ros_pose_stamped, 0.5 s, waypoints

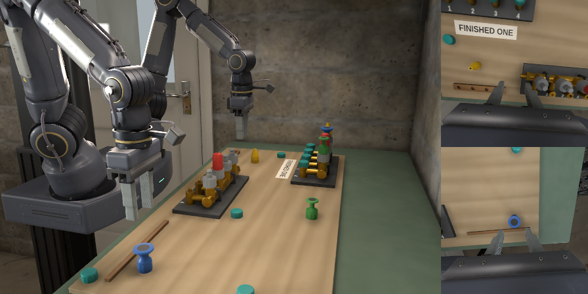R 348 -336 146, 0 0 -100, 1 -100 0, 46. L 383 230 152, 0 0 -100, 1 -100 0, 44. Base. Camera 715 -909 447, -32 91 -27, 94 33 -3
right_pose: {position: {x: 0.3481, y: -0.3361, z: 0.1455}, orientation: {x: -1.000, y: -0.004, z: -0.001, w: 0.001}}
right_gripper: {position: 0.0460}
left_pose: {position: {x: 0.3828, y: 0.2302, z: 0.1521}, orientation: {x: 1.000, y: 0.005, z: -0.001, w: 0.002}}
left_gripper: {position: 0.0439}
base: {forward: 0.0000, left: 0.0000, turn_left: 0.000}

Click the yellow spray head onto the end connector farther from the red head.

right_pose: {position: {x: 0.3482, y: -0.3359, z: 0.1455}, orientation: {x: -1.000, y: -0.004, z: -0.001, w: 0.001}}
left_pose: {position: {x: 0.3872, y: 0.3376, z: 0.1205}, orientation: {x: 1.000, y: 0.006, z: 0.001, w: -0.001}}
base: {forward: -0.0002, left: 0.0001, turn_left: 0.000}
